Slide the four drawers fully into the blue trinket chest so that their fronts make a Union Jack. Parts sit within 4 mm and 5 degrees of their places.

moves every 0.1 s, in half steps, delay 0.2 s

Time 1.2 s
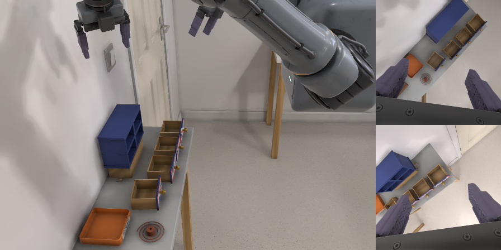C531 R508597578455589505554522581094e604547605 L446569464489593536589493545094e505513382

hold
B497501503
B488502512
B476504525
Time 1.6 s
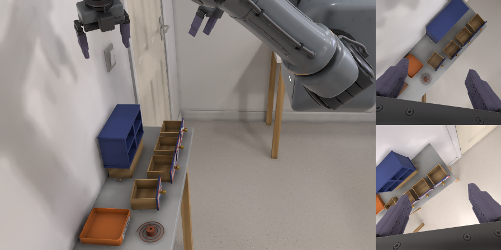C531 R508597578455589505554522581094e604547605 L446569464489593536589493545094e505513382

B465506536
B456507546
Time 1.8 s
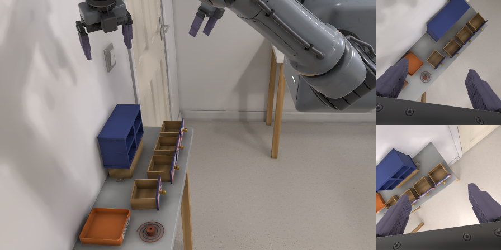C531 R508597576455589505553523582094e604547605 L448569461488593536589493546094e508513381

B448508554
B442508560
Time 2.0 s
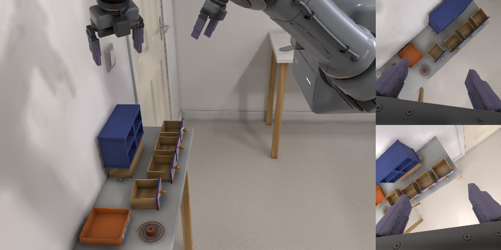C531 R510597567455589501547522586094e603547603 L458569448486593535585493552094e520513374

B438508563
B437508564
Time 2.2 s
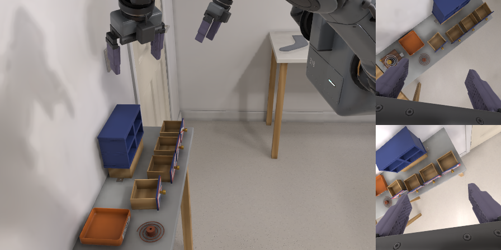C531 R513597557455589497539522589094e602547601 L472569434483593533580493560094e539513366

B439508563
B443508559
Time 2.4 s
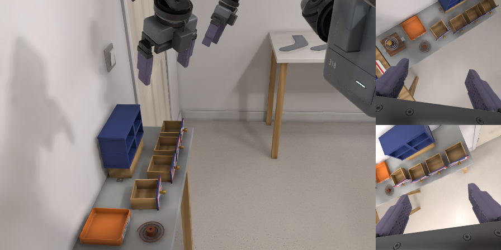C531 R516597548455589494532522592094e602547599 L484569423480593532575493565094e562513358

B448507553
B456507546
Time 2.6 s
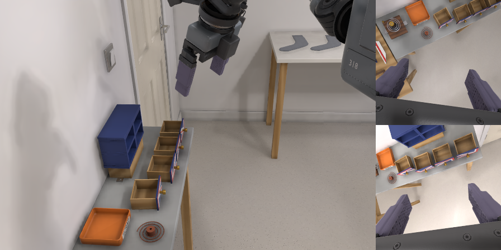C531 R522597538456589489523522595094e602547596 L503569409477593530568493573094e586513353

B466506536
B476504525
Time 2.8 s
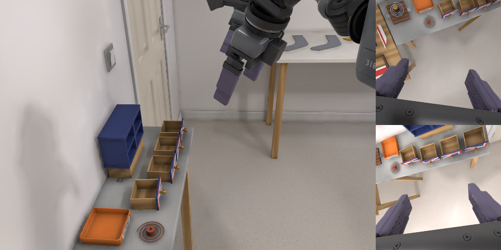C531 R529597527458589485513522597094e602547594 L523569397474593528560493579094e608513350

B488502513
hold
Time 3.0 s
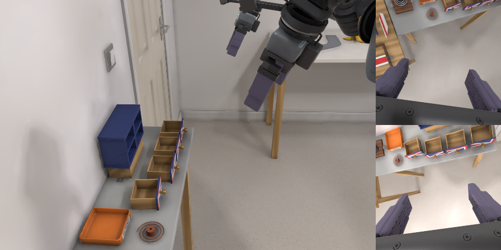C531 R532597522458589483508522597094e603547592 L533569392473593526556493582094e622513349

hold
hold
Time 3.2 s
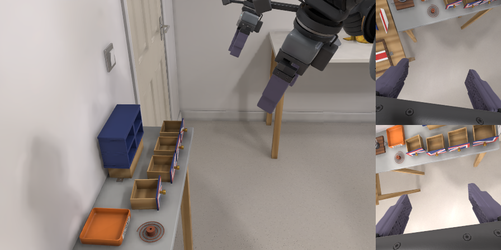C531 R533597520458589482506522597094e603547592 L536569391472593526555493583094e628513350

hold
hold
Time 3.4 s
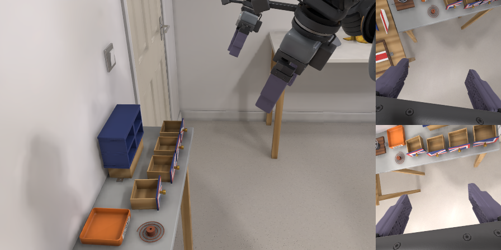C531 R533597521458589482506522597094e603547592 L535569391472593526555493583094e628513350

R486516496502502506500e497492497
R472536492507502515500e489486493
R456556489511504522500e471488488
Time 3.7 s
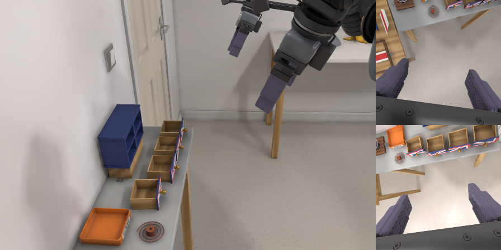C531 R533597521458589482506522597094e603547592 L535569391472593526555493583094e627513350

R443572485513506527460e444518489
R436580483514506531460e415580485
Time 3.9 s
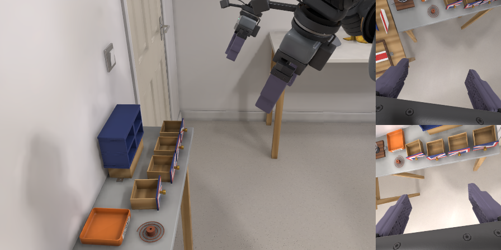C531 R530601520454587485506520598094e601545591 L535569391472593526555493583094e628513350

R433582481515506533460
R433584481515506535500
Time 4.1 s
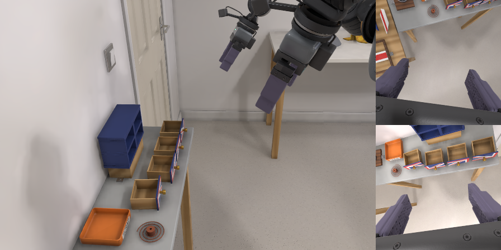C531 R523609518445583490507516599094e595547589 L536569391473593526555493583094e628513350

R435582481513508534500
R449566485511506528461
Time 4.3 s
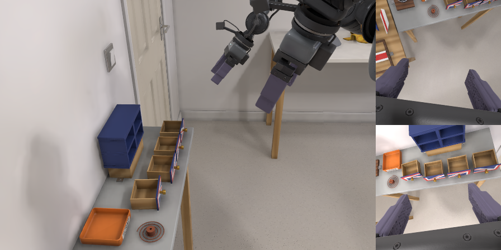C531 R518615517438578495507512599094e585561588 L535569391472593526555493583094e628513350

R463548491511504522500
R468540491508504518500
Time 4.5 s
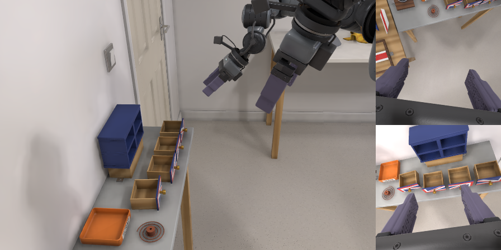C531 R508627514426567501509507599064e580578584 L536569391473593526555493583094e628513350

R471538488507504515500
R477530493506502513500
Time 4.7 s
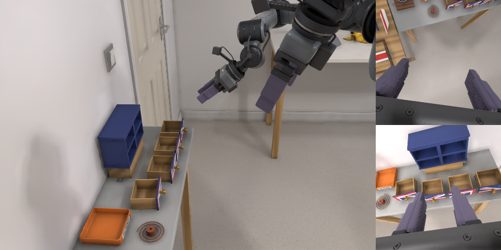C531 R505631514422562505509505599043e580584583 L536569391472593526555493583094e628513350

R479522494504500511500
R485512500502502508500
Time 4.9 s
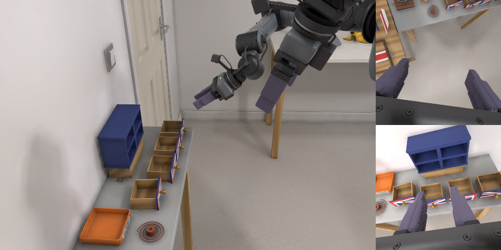C531 R502636513418557508511502599040e581586583 L536569391472593526555493583094e628513350

R494502500501500504500
hold
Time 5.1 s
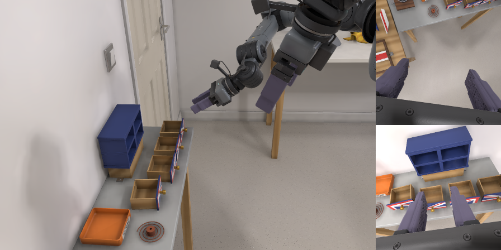C531 R499640512416553510512500599040e582585584 L536569391472593526555493583094e628513350

hold
hold
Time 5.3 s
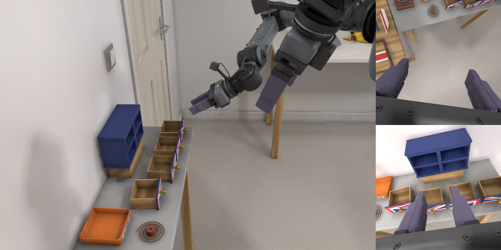C531 R498640512415552511513500599040e582585584 L536569391472593526555493583094e628513350

hold
R496522495
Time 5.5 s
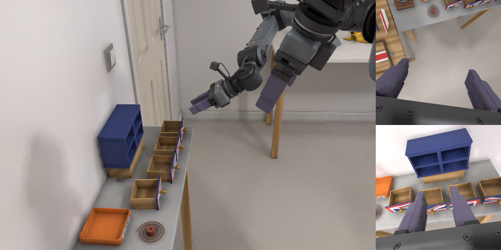C531 R498640512415552510512500599040e582585584 L536569391472593526555493583094e628513350

R492546488499500498500
R486570483
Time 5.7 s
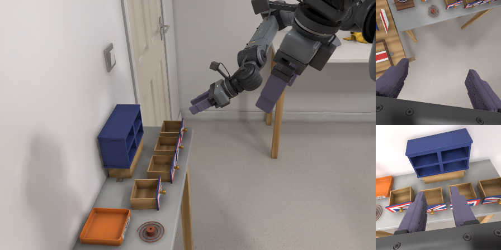C531 R498640512415551510512500599040e582585584 L536569391472593526555493583094e628513350

R481590481499500498500
R483602478501500496500
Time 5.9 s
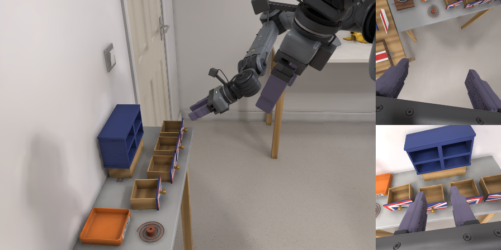C531 R496647510415552510512500599040e581588582 L536569391472593526555493583094e628513350

R480604477501500496500
R479606475499498496500
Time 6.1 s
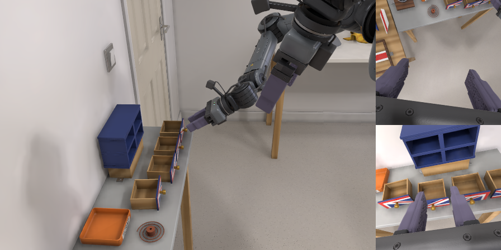C531 R494658508416554510512500599040e579595579 L536569391473593526555493583094e628513350

R481606474499498496500
R482602476499500496500
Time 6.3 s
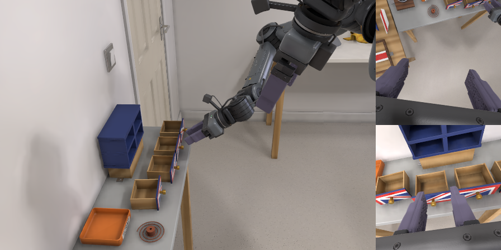C531 R492670505417555510512500599040e577603573 L536569391472593526555493583094e628513350

R481594479499500496500
R482574485
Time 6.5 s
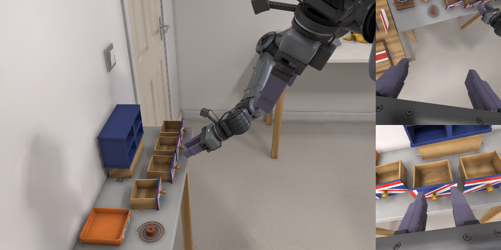C531 R490682502418556510511500599040e576610568 L536569391472593526555493583094e628513350

R482552491499500498500
R476534497499500498500
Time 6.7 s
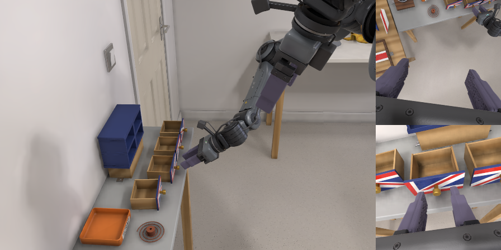C531 R487692500419557510511500599040e575616562 L536569391472593526555493583094e628513350

R473520500
R484510501
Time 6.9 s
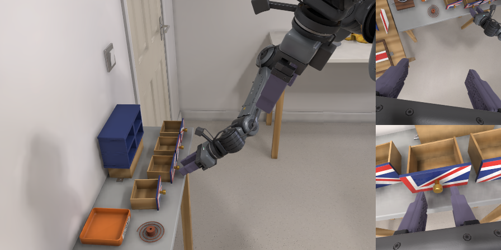C531 R485697500419558509512500599040e575619558 L536569391472593526555493583094e628513350

hold
R501500502
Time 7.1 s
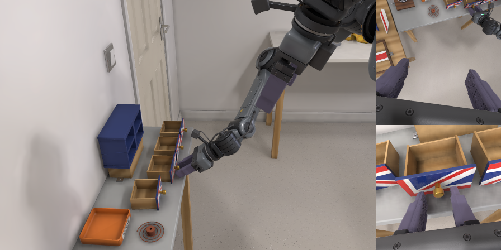C531 R482699500419558509511500599040e574621556 L536569391472593526555493583094e628513350

hold
hold
hold
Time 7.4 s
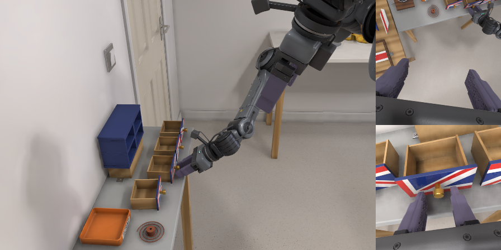C531 R482699500419558509511500599040e574621555 L536569391472593526555493583094e628513350

R492502502500500500490
R486502502500500500460
hold
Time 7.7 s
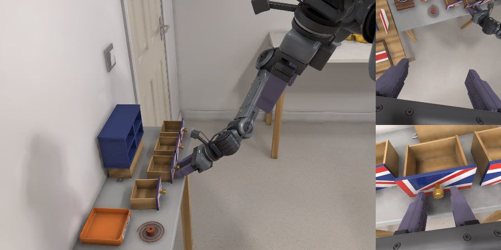C531 R482699500419558509511500599040e574621555 L536569391472593526555493583094e628513350

hold
R500502500
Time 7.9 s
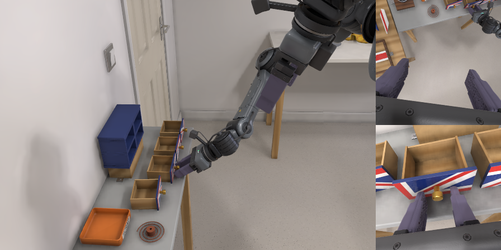C531 R481699500419558509511500599040e574621555 L536569391472593526555493583094e628513350

hold
hold
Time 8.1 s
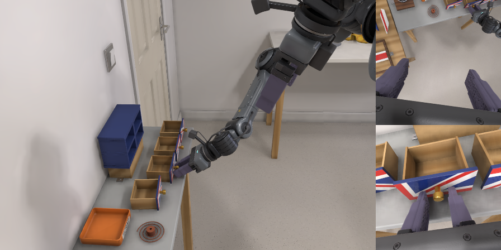C531 R481699500419558509511500599033e574621555 L536569391472593526555493583094e628513350

R500498500
R500484500
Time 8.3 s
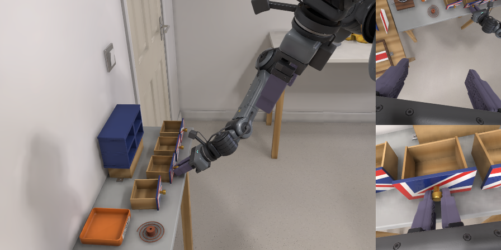C531 R480699500419558509512500599015e574621555 L536569391472593526555493583094e628513350

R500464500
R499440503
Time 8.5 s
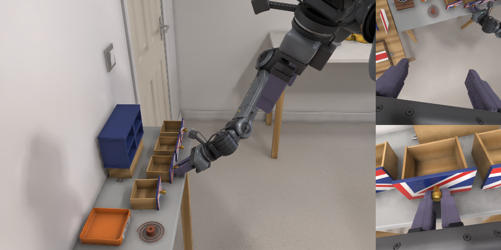C531 R481699500419558509511500599014e574621555 L536569391472593526555493583094e628513350

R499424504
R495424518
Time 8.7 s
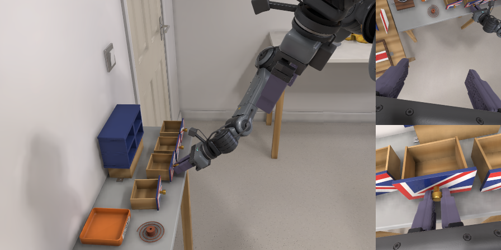C531 R481697500419558509511500599014e574620557 L536569391472593526555493583094e628513350

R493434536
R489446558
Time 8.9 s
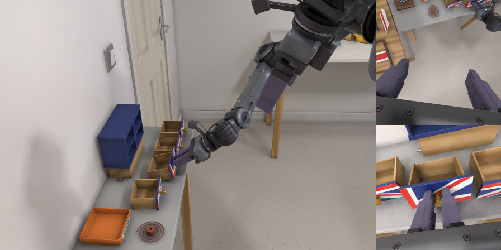C531 R481687500419558509511500599016e574616561 L536569391472593526555493583094e628513350

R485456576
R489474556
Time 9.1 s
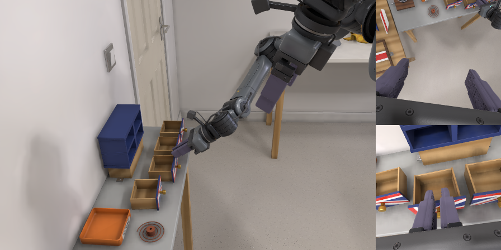C531 R480679504419558509511500599005e574611565 L536569391472593526555493583094e628513350

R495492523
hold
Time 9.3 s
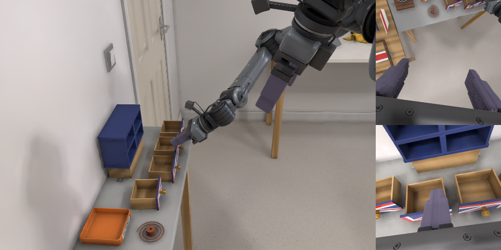C531 R478674513419558509511500599000e576606571 L536569391472593526555493583094e628513350

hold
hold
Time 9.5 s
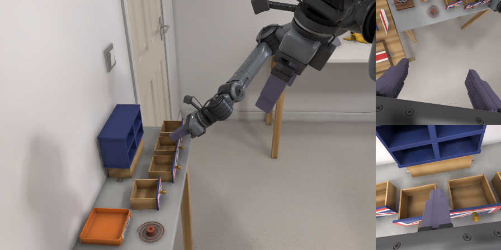C531 R478673515419558509511500599000e577604573 L536569391472593526555493583094e628513350

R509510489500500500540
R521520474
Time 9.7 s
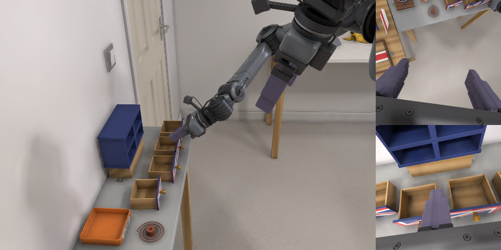C531 R478673515419558509511500599000e577604572 L536569391472593526555493583094e628513350

R534532456500498500500
R540540447500498500500
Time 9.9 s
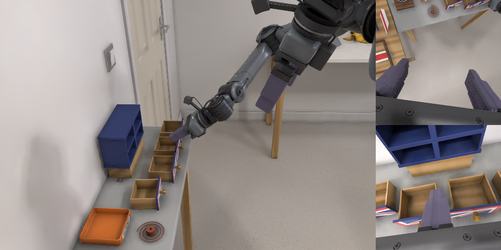C531 R478674515419558509511500599000e577605572 L535569391472593526555493583094e628513350

R540546447500498500500
R532550454500498500500
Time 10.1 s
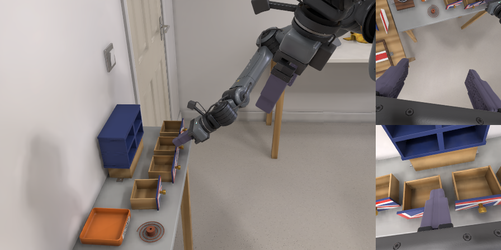C531 R482677510419558509511500599000e577607570 L536569391472593526555493583094e628513350

R516554472
R502554487
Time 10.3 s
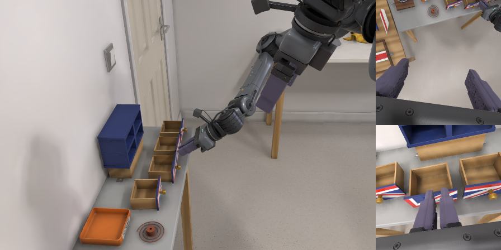C531 R485681505419558508510500599011e576611567 L536569391473593526555493583094e628513350

R491548497
R482540502
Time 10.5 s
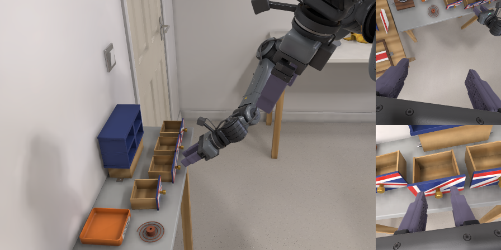C531 R489689500419558508510500600040e576615563 L536569391472593526555493583094e628513350

R476528504
R477518501
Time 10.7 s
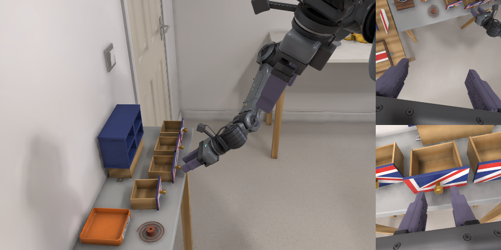C531 R488694500419558508510500600040e576618560 L536569391472593526555493583094e628513350

R485510500
hold
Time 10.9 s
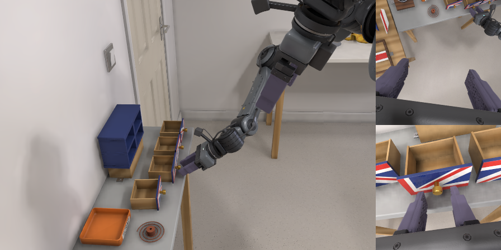C531 R485697500419558508510500600040e575620558 L536569391472593526555493583094e628513350

hold
hold
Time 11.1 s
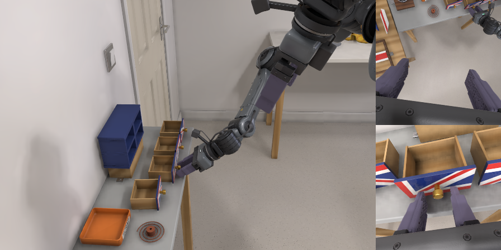C531 R483699500419558508510500600040e575621557 L536569391472593526555493583094e628513350

R494502502499498498490
R490502501499500498460
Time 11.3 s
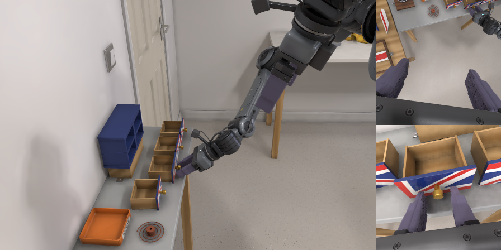C531 R483699500419558508510500600040e575621557 L536569391472593526555493583094e628513350

R492500502
R498502501500500500500
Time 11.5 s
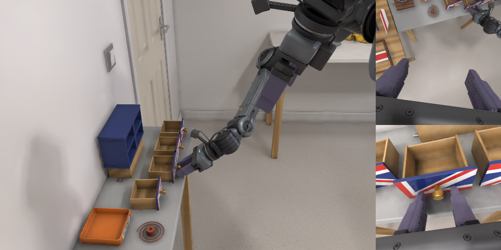C531 R482699501419559507509500600040e575620557 L536569391472593526555493583094e628513350

hold
R500500500
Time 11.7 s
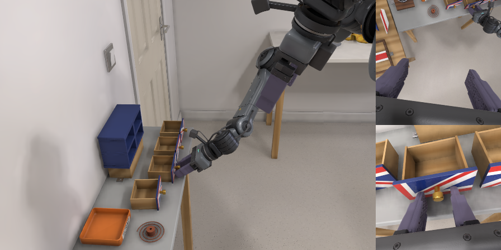C531 R482699500419559507510500600040e575621556 L536569391472593526555493583094e628513350

hold
R500496500
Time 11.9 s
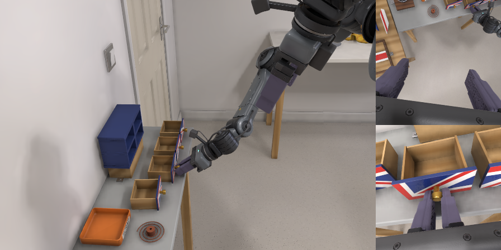C531 R482699501419559507509500600015e575621556 L536569391472593526555493583094e628513350

R500482500
R500464500
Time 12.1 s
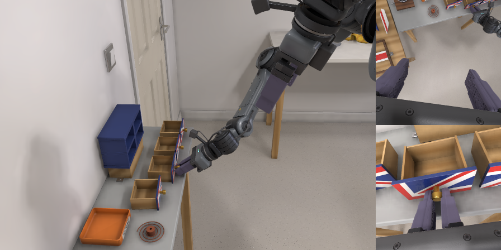C531 R482699501419559507509500600014e575621556 L536569391472593526555493583094e628513350

R498442501
R497426505
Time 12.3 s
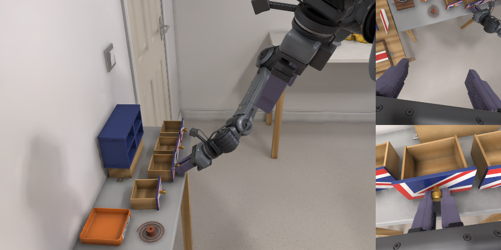C531 R482698501419559507509500600014e574620557 L536569391472593526555493583094e628513350

R495424518
R492432534501502502500
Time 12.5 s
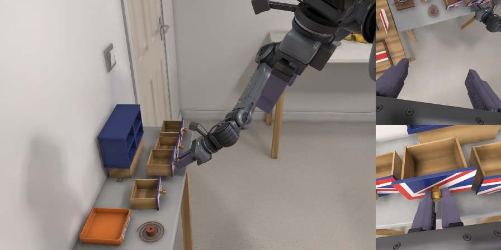C531 R482689501419559507509500600014e574617560 L536569391472593526555493583094e628513350

R487446557
R482456575500502500500
